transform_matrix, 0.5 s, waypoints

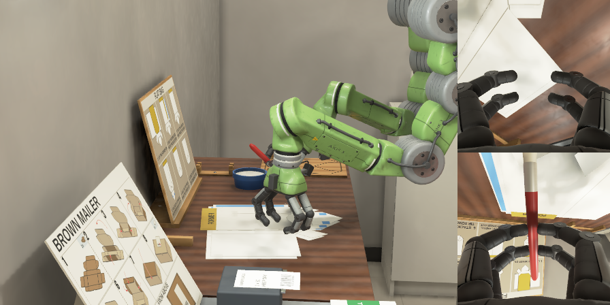R 448 28 119, 68 20 -71, -29 96 -1, 8, tips 18 -13 130, 18 11 130, -18 11 130, -18 -13 130. L 409 271 51, 6 -5 -100, -78 63 -7, 44, tips 18 30 131, 18 -30 130, -18 -30 131, -18 30 130. Base. Camera 359 1881 617, 10 -97 -24, -99 -10 0
right matrix: -0.675 -0.293 0.677 0.448 -0.213 0.956 0.202 0.028 -0.707 -0.008 -0.707 0.119; gripper: 0.008; thumb: 0.018 -0.013 0.130; index: 0.018 0.011 0.130; middle: -0.018 0.011 0.130; ring: -0.018 -0.013 0.130
left matrix: -0.627 -0.777 0.058 0.409 -0.779 0.626 -0.046 0.271 -0.001 -0.074 -0.997 0.051; gripper: 0.044; thumb: 0.018 0.030 0.131; index: 0.018 -0.030 0.130; middle: -0.018 -0.030 0.131; ring: -0.018 0.030 0.130
base: 0.000 0.000 0.000

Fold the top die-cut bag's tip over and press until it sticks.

right matrix: -0.659 -0.372 0.654 0.424 -0.264 0.928 0.262 0.069 -0.705 0.000 -0.709 0.116; gripper: 0.000; thumb: 0.018 -0.004 0.124; index: 0.018 -0.004 0.121; middle: -0.018 -0.006 0.121; ring: -0.018 0.004 0.121
left gripper: 0.045; thumb: 0.019 0.030 0.131; ring: -0.018 0.030 0.131
